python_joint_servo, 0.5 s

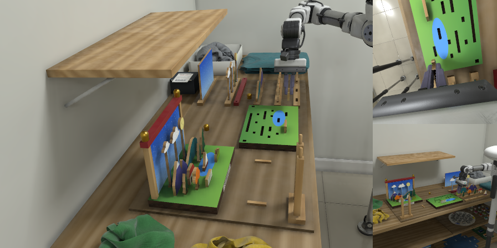R joints 50 94 -85 137 -82 75 -5, 552 161 109, -1 26 -97, 100 3 0, 7. Torso joints 630. Base. Camera 513 1434 635, 30 -84 -45, -95 -29 -9
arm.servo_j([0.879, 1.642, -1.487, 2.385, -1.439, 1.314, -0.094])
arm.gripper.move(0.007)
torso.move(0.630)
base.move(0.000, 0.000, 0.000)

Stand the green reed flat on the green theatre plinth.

arm.servo_j([0.740, 1.616, -1.595, 2.334, -1.558, 1.256, -0.006])
arm.gripper.move(0.000)
